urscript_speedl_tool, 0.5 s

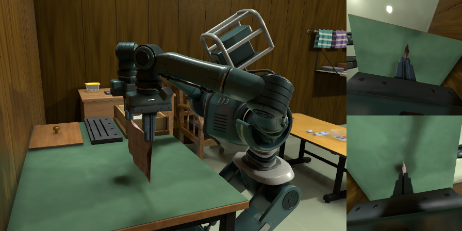R -142 254 916, 0 100 0, 94 0 35, 2. L -59 255 718, 0 100 1, -94 1 -35, 2. Base. Camera 458, 0 26 97, 100 -2 0

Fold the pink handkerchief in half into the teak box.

speedl(in_tool([0.037, 0.039, -0.044, 0.00, 0.00, 0.00]), a=5) # right
rq_move(245) # right
speedl(in_tool([-0.038, -0.041, -0.044, 0.00, 0.00, 0.00]), a=5) # left
rq_move(243) # left
set_base([0.000, 0.000, 0.000])
